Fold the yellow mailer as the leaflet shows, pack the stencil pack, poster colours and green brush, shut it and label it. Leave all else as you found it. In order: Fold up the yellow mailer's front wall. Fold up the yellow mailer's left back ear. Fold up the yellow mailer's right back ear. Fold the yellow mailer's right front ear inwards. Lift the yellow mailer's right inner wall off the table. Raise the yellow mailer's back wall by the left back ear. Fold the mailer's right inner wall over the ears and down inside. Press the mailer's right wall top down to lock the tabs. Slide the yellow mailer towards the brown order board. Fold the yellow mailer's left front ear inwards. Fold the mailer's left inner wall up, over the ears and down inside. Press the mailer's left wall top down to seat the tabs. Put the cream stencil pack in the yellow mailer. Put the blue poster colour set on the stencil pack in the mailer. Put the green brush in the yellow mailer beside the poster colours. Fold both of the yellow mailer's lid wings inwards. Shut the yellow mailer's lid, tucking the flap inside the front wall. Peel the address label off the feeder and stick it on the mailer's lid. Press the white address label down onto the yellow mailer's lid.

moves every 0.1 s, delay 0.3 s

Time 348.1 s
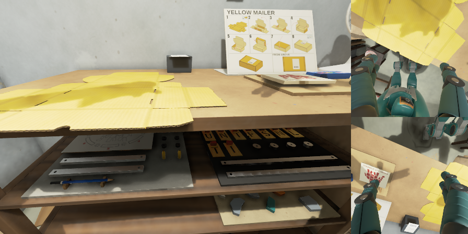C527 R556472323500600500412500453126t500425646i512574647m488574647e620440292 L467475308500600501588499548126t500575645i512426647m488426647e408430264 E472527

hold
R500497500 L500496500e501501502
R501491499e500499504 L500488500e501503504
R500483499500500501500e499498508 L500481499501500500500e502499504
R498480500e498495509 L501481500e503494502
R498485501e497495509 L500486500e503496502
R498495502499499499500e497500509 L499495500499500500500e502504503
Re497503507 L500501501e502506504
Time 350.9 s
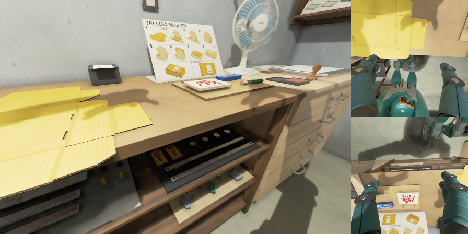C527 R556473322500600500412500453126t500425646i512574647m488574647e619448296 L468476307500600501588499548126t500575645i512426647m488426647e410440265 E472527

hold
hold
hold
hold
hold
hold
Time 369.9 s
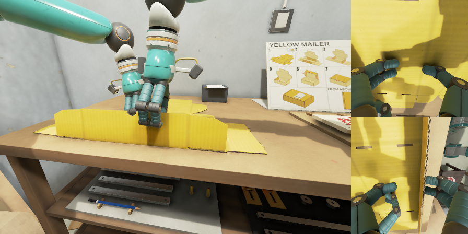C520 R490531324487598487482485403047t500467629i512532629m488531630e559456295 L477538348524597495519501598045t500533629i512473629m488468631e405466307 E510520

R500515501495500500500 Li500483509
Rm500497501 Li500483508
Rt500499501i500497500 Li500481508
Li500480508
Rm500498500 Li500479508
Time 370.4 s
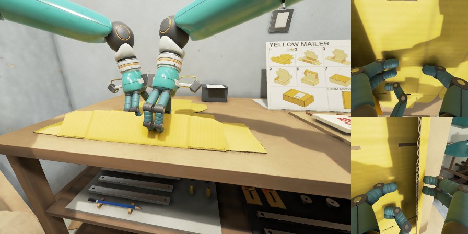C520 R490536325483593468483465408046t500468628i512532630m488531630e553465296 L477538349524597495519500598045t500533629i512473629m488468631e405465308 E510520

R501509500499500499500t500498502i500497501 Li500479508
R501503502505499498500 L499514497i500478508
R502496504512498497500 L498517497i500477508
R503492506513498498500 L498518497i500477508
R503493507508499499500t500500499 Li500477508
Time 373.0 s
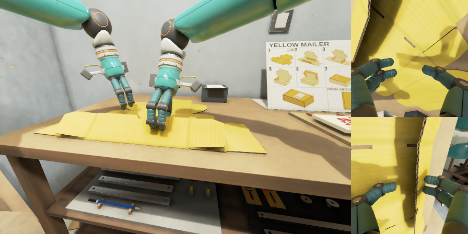C520 R491536328483593467486464408050t500466630i512535631m488533631e550468296 L456529358522597498440516578048t500533629i512466632m488468631e397460303 E510520

Rm500493499 L474513515493469502500
Rt500502501 L477516514494471502500
Rt500503501m500494499 L486519509496482501500
L496520505499493500500
L500514503
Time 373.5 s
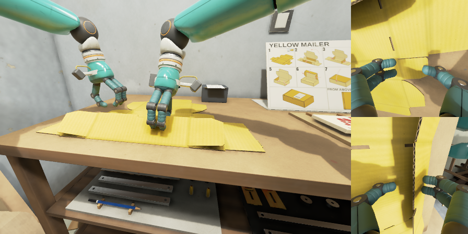C520 R491536329483593468485465407048t500466631i512532631m488530631e550467296 L442533366521598497406521527048t500533630i512468631m488468631e397462303 E510520

Rm500495499 Lt500500501
L501505501t500501502
L501505501
Rt500503500m500496498 L502505501t500502502
L507504503e506499505
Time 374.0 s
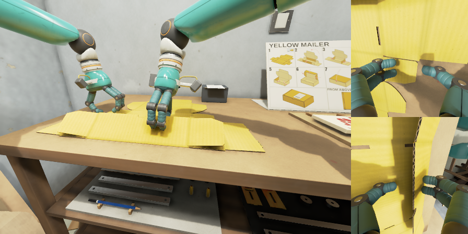C520 R491536329483593468485465407048t500467631i512532631m488530631e550467296 L439538368521598498403521515047t500532628i512468631m488468631e397464303 E510520

L513502505
Ri500484496 L514502504
Rm500497499 L511503502
Ri500484495 L508503501
hold
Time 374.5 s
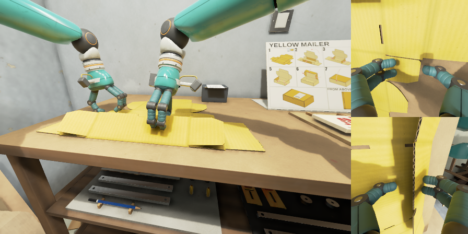C520 R491536329483593468485465407047t500467631i512532631m488530630e551467296 L442537368520598498403520515048t500534630i512468631m488468631e400463305 E510520

L505501501t500496500
Rm500498500 L505497501499501500500t500495500
L506494501500501503500t500494500
Rt500503501 L508491501501501506500t500492499
Ri500483496 L510489500501501509500t500492498
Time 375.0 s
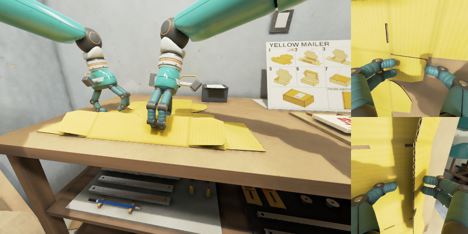C520 R491536329484593468485466407047t500467631i512533630m488531630e551467296 L444537368520598498403520515052t500538631i512468631m488468631e400462305 E510520

Rm500498500 L512488500501501512500t500491498
L515488499502501512500t500490498
Ri500482495 L517489499502501511500t500489498
Rt500502500m500498500 L518491498501501509500t500488498
L518493498500501506500e517490506
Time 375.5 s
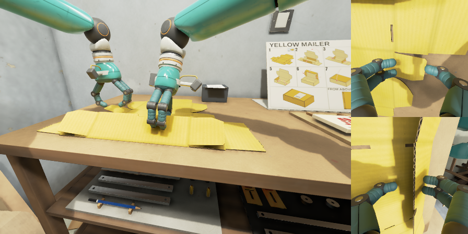C520 R491536329484593468485466407047t500468631i512533631m488531630e551467296 L446531368503600500401503515053t500538632i512468631m488468631e405457307 E510520

Rm500499500 L509493500499501500500t500487498
L496494502499501493500t500486498
L484507504498501487500
L478520505497501484500
Rt500501501i500481495 L481529505497500485500t500505499
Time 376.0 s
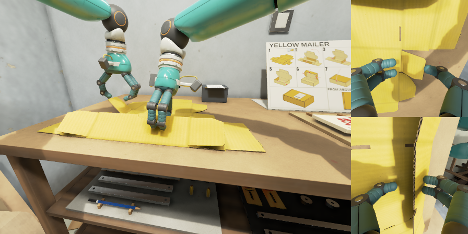C520 R491536329483593468485466407047t500468631i512533630m488531630e550467296 L449524367492600502401492515047t500532631i512468631m488468631e408453308 E510520

L489531503498500486500t500508500
L504521501499500491500
L518507499499500496500t500504500
Rm500500501 L528493498t500503500
L529483499500500499500t500501500e510489505
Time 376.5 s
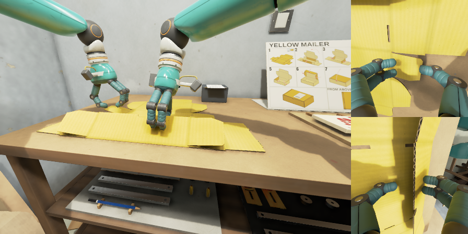C520 R491536329483593468485466407047t500467631i512533630m488531630e551467296 L442536368518598498403519515045t500530630i512468631m488468631e400462305 E510520

L530481501499500497500e511489504
L533486502498500493500
L534496502498500489500
Rm500500499 L533506502498500485500
Ri500480494 L527515502497500484500
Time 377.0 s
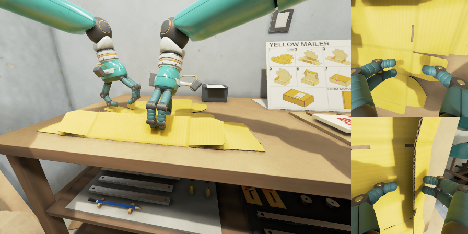C520 R491536329484593468485466407048t500467631i512533630m488531631e551467296 L458529367524597496404524515048t500533630i512468631m488468631e406459308 E510520

L518519502498500486500
L509514501499500492500
L501505501
Rt500500501 L492495503501500508500
L481487505502500518500e506476502
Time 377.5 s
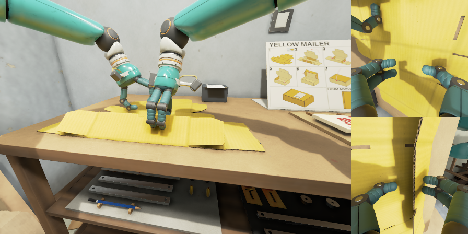C520 R491536329484593468485466407048t500467631i512533630m488531630e551467296 L472533367547588493413547514048t500533630i512468631m488468631e407468309 E510520

L474492504504500524500e508474503
L472506502504500527500e511481503
Ri500480494 L474516501504500526500e513488504
L478519500503500522500
L486521500502500514500
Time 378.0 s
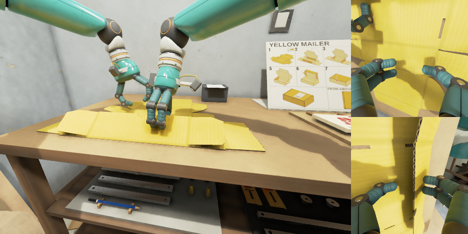C520 R491536329484593468485466407048t500467631i512533630m488531630e551467296 L463530368521598497404521515048t500533630i512468631m488468631e410459310 E510520

L495519502501500506500
Ri500479494 L499513501
L499509501
Rt500501500 L498509501499500501500
Li500499502
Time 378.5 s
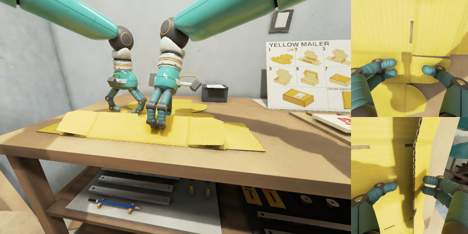C520 R491536329484593469485466407048t500467631i512532630m488531630e551467296 L455538368494600502401494516046t500533630i512469629m488469629e414459311 E510520

L498506501t500500499m500498502
Ri500480495 L498494501i500498503
L498478500
L500463500i500500501
L497461501499500498500t500500501i500501500
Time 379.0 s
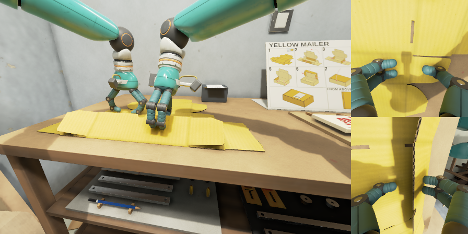C520 R491536329484593468485466407048t500467631i512532630m488531630e551467296 L455538368494600502401493516047t500533629i512469630m488469630e414459311 E510520

L481479506498500490500i500501499e480491490
Rt500502501 L465502510497500482500m500501500
L464524509496500482500
L474539506497500487500
L488537504499500493500
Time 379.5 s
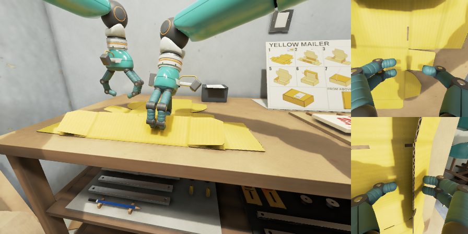C520 R491536329483593468485466407048t500467631i512532630m488531630e550467296 L449523368503600500401503516048t500533630i512468631m488468631e404454306 E510520

L497526503500500497500
L501514502
Ri500479495 L500507501
hold
Lt500501501
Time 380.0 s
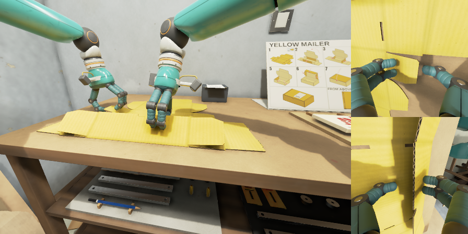C520 R491536329484593468485466407048t500467631i512532630m488531630e551467296 L441538370521598497404521516046t500532629i512468631m488468631e400463305 E510520

hold
L501505501
L505503501t500502502m500500499
L509502501
Rt500503501 L512502501
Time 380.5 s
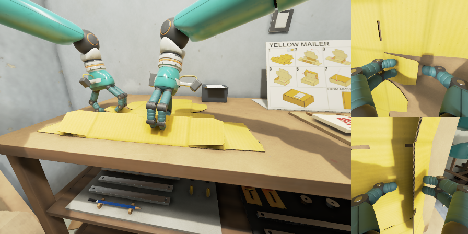C520 R491536329484593468485466407048t500467631i512532630m488531630e551467296 L441538370520598498403520516046t500532628i512468631m488468631e400463305 E510520

L512502500
L508503500t500501501
L503503501
Rt500502500 L501500502e502496501
Ri500479494 L501496502t500500501
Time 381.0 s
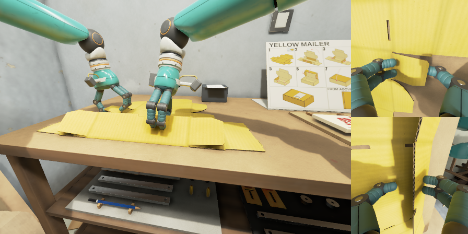C520 R491536329484593468485466407048t500467631i512533631m488531630e551467296 L445537370520598497403521516048t500534630i512468631m488469630e402463306 E510520

L502493501500500503500t500499500
L503491501501500507500
L506490501501500511500t500499499
L508489501502500513500
L509490500502500513500
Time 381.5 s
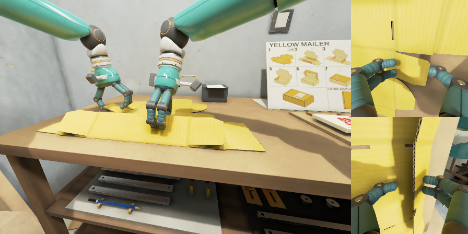C520 R491536329484593468485466407048t500467631i512533631m488531630e551467296 L446534369516599498403516516048t500534630i512468631m488469630e403460306 E510520

L509490500502500511500
L511491500501500509500
L511491500500500507500t500499499
L502490502500500501500
L489490504499500495500
